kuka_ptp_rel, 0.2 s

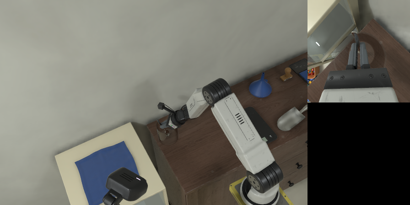R joints -6 51 105 -70 -31 33, 625 149 103, 46 54 -71, 77 -64 0, 6. Camera -254 447 1454, 59 -18 -78, -42 -90 -11

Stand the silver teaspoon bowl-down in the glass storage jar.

PTP_REL {A1 0.02, A2 0.32, A3 -0.17, A4 0.23, A5 -0.06, A6 -0.28}
GRIP(0.0)
